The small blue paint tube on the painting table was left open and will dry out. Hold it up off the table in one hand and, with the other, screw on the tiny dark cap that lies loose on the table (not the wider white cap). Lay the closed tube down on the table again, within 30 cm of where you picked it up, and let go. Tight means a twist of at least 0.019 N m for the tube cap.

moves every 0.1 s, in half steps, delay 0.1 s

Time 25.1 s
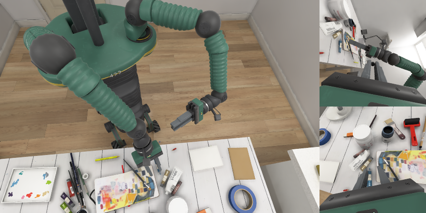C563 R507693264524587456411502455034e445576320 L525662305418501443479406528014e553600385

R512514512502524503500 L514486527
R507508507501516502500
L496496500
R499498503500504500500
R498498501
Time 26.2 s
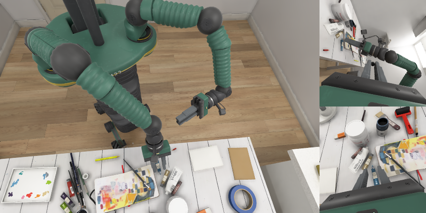C563 R511697267513588455404500474034e450583321 L529661311418501443479406528014e554598388

R497520502
R497522502499498498497
R498520501
R499516503
R498512501
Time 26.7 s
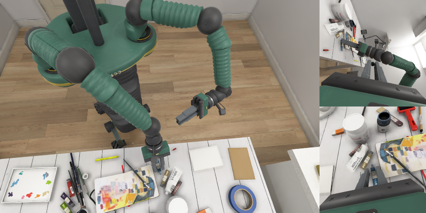C563 R511703267514588455404500472025e452586321 L529661311418501443479406528014e554598388

R497510502
hold
R498500501
hold
R498498501500500500497
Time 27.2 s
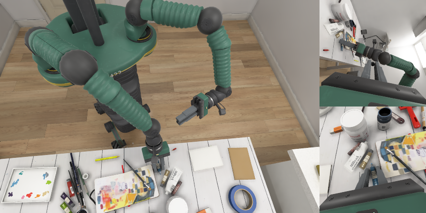C563 R511705268514588455404500472025e453588321 L529661311418501443479406528014e554598388

hold
R496496500
R496496500500500500497
hold
R498496501502500499497
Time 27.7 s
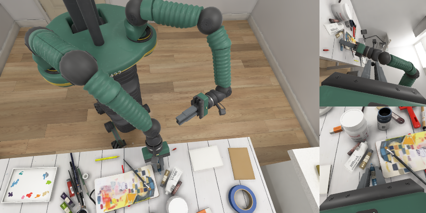C563 R511706267514588455404500472019e453588321 L529661311418501443479406528014e554598388

hold
R498496501500500500497
hold
hold
hold
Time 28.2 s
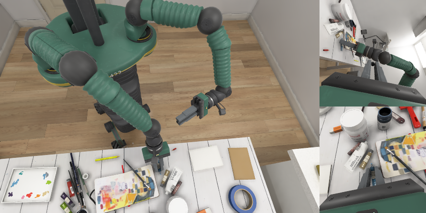C563 R511706267513588455404500472016e453588321 L529661311418501443479406528014e554598388

hold
R496488500
R496478500
R496464500499498498500
R490456499499492498500
R488458496499480498500 L492498495501500502500
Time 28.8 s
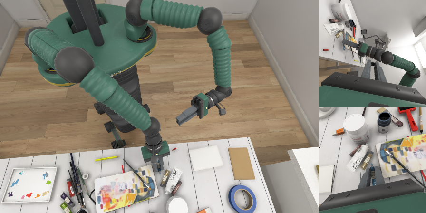C563 R511700267515588455405501470016e452585321 L530661311418501443479406528014e554598388

R484468493498470497500 L486498490504502502500
R481474493498466497500 L477502479507502503500
R480476494496464498500 L470504471509502504500
R478476495496462498500 L464504468510502505500
R478478495498462497500 L463504466510504505500
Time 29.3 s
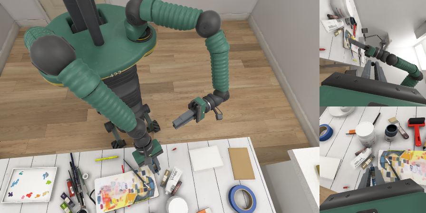C563 R507693266529587459417501444016e444575320 L525662305417501444482404523014e553599385

R478478495498464497500 L463506466510504505500
R478478495497464495500e472482493 L465506465511502507500
R478476495497462495500e499480514 L465506465511502507500
R478476499495462496500e498484513 L465506465510502505500
R475480501496464498500e486490499 L465506465510502505500
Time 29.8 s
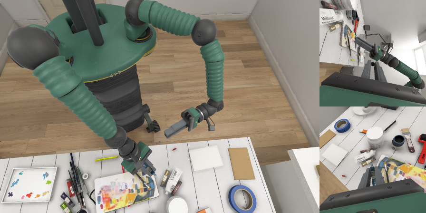C563 R502687263544584469441502419016e437569319 L516664296415502447489402514014e549603377

R476478496498464497500e479496489 L463504466510504505500
R476478496498464497500 L462504465511504507500
R476478496498462497500 L464506464511502507500
R476476496498462497500 L465506465510502505500
R477476498498464497500 L465504465510502505500
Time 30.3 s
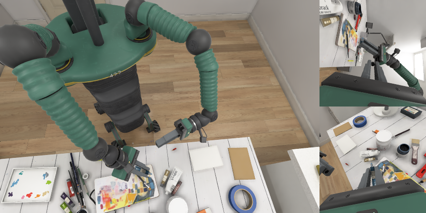C563 R497683262554582482468500405016e431567317 L508666287413501450495400505014e545607370

R476476499498464497500 L463506466511502507500
R476478499496464498500 L466506467511502507500
R474480500497464502500 L466506467510504505500
R474482500497464507500 L463504466509504506500
R472482501497464511500 L463504466509502506500
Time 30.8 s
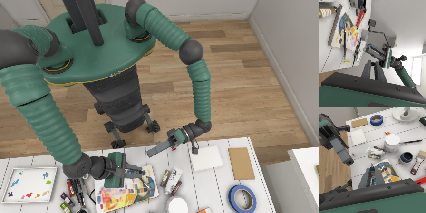C563 R490677261557582501504497400016e427567314 L498669277411501454502400495014e538613363

R472482501498466513500 L464502468510502505500
R469482500497466514500 L471500476
R471482502497466514500 L476500484
R472482503497466514500 L480498487
R471482502497466514500 L479496489
